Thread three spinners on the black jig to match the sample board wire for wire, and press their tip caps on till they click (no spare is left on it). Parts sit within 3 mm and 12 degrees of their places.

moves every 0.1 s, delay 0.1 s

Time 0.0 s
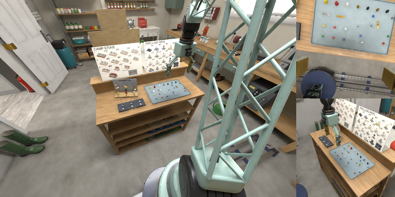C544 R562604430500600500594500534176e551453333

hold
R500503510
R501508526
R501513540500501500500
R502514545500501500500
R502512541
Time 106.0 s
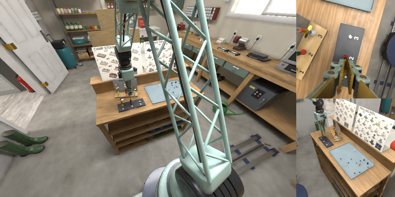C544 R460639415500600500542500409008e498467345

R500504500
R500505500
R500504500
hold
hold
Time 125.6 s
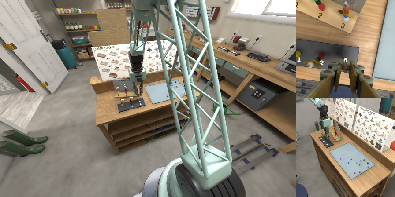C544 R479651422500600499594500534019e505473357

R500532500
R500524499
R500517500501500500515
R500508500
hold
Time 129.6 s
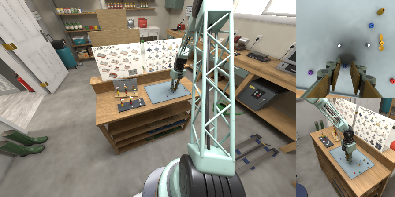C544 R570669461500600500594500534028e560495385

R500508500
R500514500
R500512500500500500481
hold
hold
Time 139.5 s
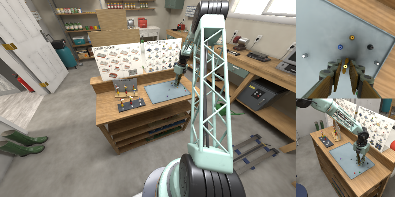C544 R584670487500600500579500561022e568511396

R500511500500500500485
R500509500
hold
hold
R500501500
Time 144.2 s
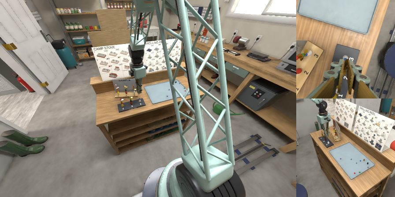C544 R480640422500600500546500411008e509466349

R500504500
R500502500
hold
hold
hold
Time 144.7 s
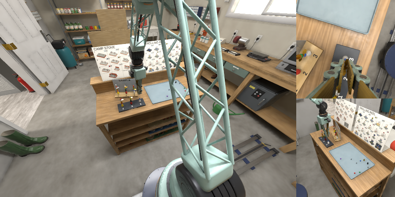C544 R480641422500600500546500411008e508467350

R500511500
R500523500
R500530501
R500528500
R500522499
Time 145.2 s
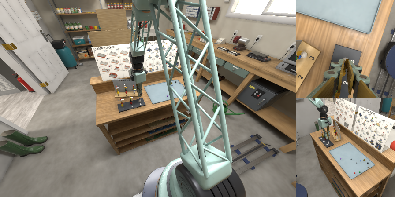C544 R480651422500600500546500411008e506471355

R500516499500500500519
R500507500
hold
hold
hold
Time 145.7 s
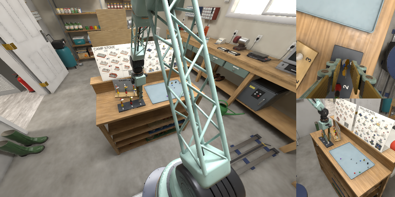C544 R480657422500600500546499411028e505475360

hold
R500483500
R500465500
R501455499
R502458500
R508467504499501500500
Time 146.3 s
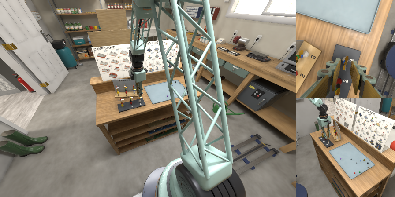C544 R480644422500600500546500411028e508469352

R517476508
R530491515499501500500
R542500519
R548507523500502500500
R549509523
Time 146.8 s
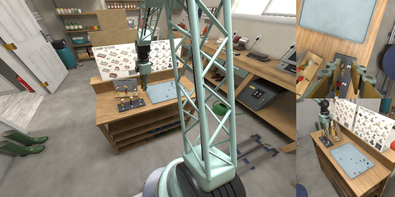C544 R493634427499600500545500411028e517465349

R550509523501501499500
R551511523501502498500
R551512523
R550512524501502498500
R550512523
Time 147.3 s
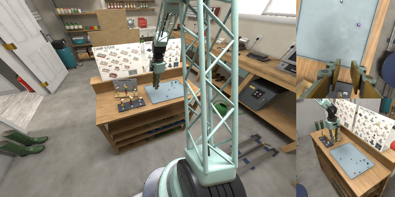C544 R520639440499600499542500409028e531470359

R550511523501501499500
R550511522501501499500
R550512524501502498500
R550512523
R550512523502502498500
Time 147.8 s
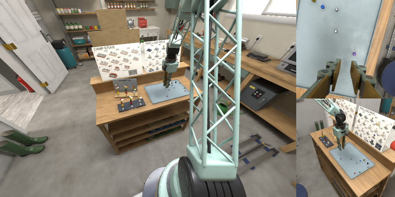C544 R547645452498600499540499408028e546478370

R550511523
R549511523501501498500
R549512523501502498500
R550512523
R551512523502502498500
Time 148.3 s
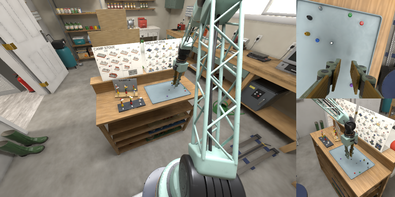C544 R574651464499600499537499407028e562488379

R549513523
R546516522
R541519519501501499500
R529523513501502499500
R516526508502501498500
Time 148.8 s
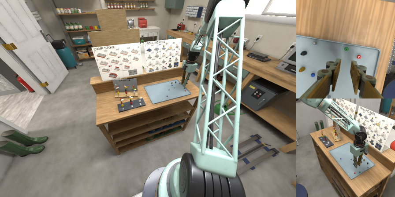C544 R600659475498600498535499406028e577502387

R506522504
R502516501
R500509500
hold
hold
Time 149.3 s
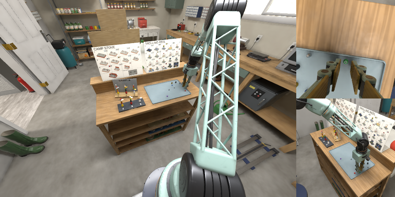C544 R604669478500600499534500406028e580508391

hold
R500507500
R500514500
R500512501500500500482
hold
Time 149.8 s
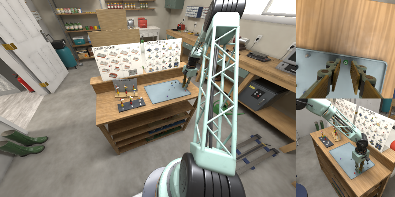C544 R604672478500600500534500406028e580510392

hold
hold
hold
hold
hold
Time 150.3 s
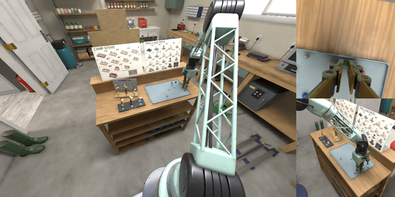C544 R604673478500600500534500406013e580510393

R500500500500500500496
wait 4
R500486500
R499471499
R493465496500496500500
R484471493499491500500
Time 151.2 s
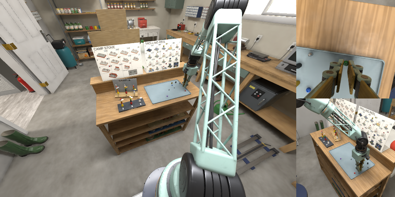C544 R604665478500600501535501406012e580506390

R471477486499487500500
R459480481499485500500
R453484478499483500500
R452488477498483501500
R452490477498483501500
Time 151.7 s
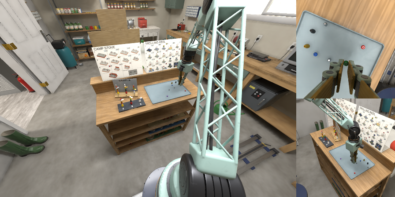C544 R585654468501600502559501419012e568492381

R451489477498483501500
R451489477498483501500
R452489477498483501500
R452490477498483502500
R451489477498483502500
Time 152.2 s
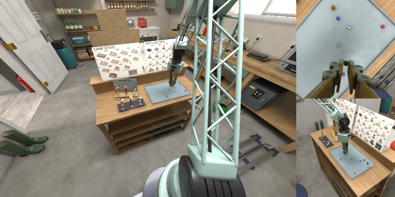C544 R558648456502600501581500442012e553481373

R451489477498483501500
R452489477499484501500
R452490477499484501500
R452490477498483502500
R451490477498483502500
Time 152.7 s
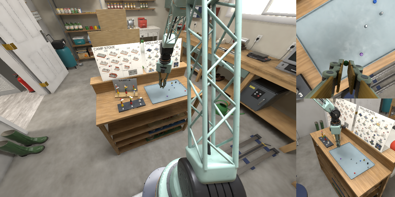C544 R532642444502600502595499470012e538472363

R451489477498483502500
R451489477499483501500
R451490478499483501500
R451491477498483501500
R451492477498483502500
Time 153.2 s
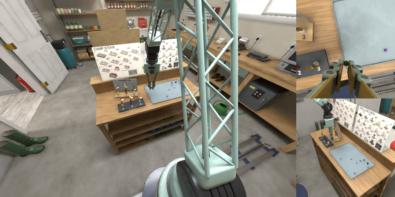C544 R505636431502600501600498503012e524466353

R453495479498484502500
R458497480499486502500
R465504484499488502500
R474510488499490502500
R484513494499494502500
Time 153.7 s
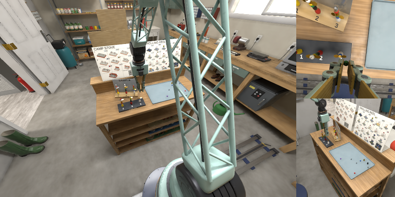C544 R483635421501600501596498529012e512463346

R493513497499497501500
R499507499
hold
hold
hold
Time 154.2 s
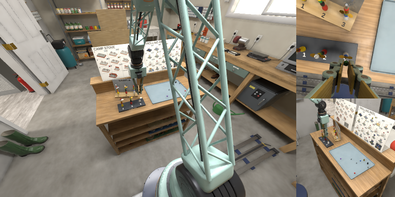C544 R480639419500600500594500533012e509465348

R500501500
R500502500
R500504500
R500505500
R500505500
R500504500
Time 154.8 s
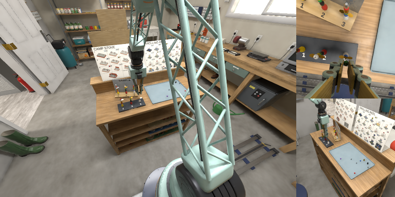C544 R480641419500600500594500533012e508466348

hold
hold
hold
R500516500
R500531500
